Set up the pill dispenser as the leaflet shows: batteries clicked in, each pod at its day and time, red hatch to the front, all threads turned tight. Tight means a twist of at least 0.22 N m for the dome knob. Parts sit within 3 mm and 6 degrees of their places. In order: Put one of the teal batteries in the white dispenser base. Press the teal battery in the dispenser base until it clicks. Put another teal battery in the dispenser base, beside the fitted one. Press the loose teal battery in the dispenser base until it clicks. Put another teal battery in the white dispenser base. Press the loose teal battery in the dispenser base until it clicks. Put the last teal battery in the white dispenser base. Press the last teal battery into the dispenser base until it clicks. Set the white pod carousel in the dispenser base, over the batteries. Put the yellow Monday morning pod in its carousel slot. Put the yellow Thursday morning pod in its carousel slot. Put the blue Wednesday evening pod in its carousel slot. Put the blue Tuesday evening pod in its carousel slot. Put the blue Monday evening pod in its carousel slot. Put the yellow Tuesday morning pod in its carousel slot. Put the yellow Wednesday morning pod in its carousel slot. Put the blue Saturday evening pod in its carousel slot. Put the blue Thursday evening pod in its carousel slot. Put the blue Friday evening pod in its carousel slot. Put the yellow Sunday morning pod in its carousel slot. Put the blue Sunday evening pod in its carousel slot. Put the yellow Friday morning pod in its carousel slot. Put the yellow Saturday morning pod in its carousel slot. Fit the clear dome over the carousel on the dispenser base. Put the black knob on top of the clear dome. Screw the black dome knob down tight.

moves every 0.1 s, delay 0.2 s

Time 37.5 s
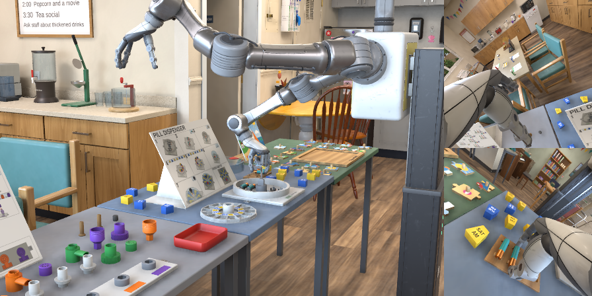C511 R541646843500600500587500451029t513517634i517578635m507547577r489544568e587554833 L429525714500600500596500471104t509510633i525388635m506387635r489387631e505514646

R503462497499502500500t501518497i502483496m500500497r500501497
R503456487499508500500t501518497m500500497r500501497
R504455473500515500500t501518497m500500497r500501497
R505460456499524500500t501518497m500500497r500501497
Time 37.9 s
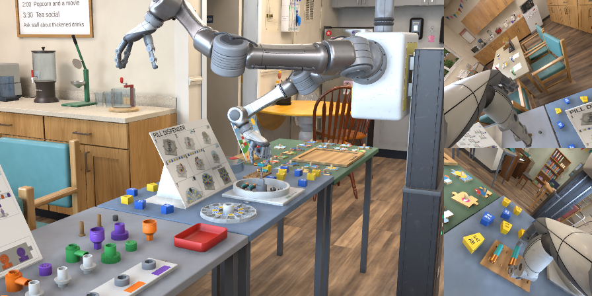C511 R542633842499600500586501449029t513517634i516578635m507547572r489544564e592541843 L429525714500600500596500471104t509510633i525388635m506387635r489387631e505514646

R505466443499532499500t501518497m500501497e520485518
R506479437498535499500t501518497r500501499e518493514
R506489435498536500500t501518497m500502499
R507496435498537500500t501518497
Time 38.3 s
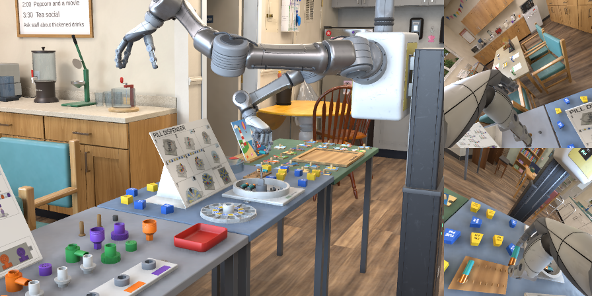C511 R543618822499600502562502421029t513517634i516578635m507547568r489546561e601533852 L429525714500600500596500471104t509510633i525388635m506387635r489387631e505514646

R506498436498537500500t501518497
R506499436498537501500t501518497
R506499435498536501500t501518497
R506499436498535501500t501518497
